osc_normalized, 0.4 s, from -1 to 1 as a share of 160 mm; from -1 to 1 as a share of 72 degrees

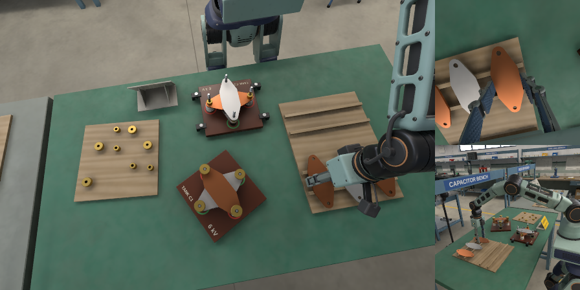R 658 77 38, 0 -1 -100, -1 -100 1, 57. Base. Camera 696 -217 602, -33 3 -94, 17 98 -3

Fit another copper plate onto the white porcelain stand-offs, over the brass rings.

[0.000, 0.000, 0.070, 0.000, 0.000, 0.000, 0.31, 0.000, 0.000, 0.000]
